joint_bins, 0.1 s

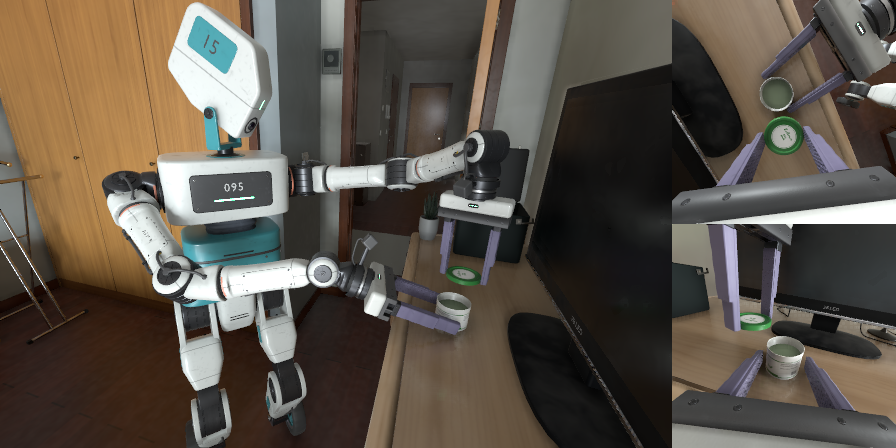R joints 61 -14 -63 58 -142 29 11, 607 310 22, 53 79 -31, 83 -56 0, 76. L joints 100 40 -77 53 -96 110 131, 575 384 80, 0 0 -100, -88 -47 0, 71. Torso joints 322. Camera 963 -135 386, -83 45 -33, 47 88 2

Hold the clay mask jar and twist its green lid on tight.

128 128 128 128 128 128 128 155 128 128 128 128 128 128 128 122 128
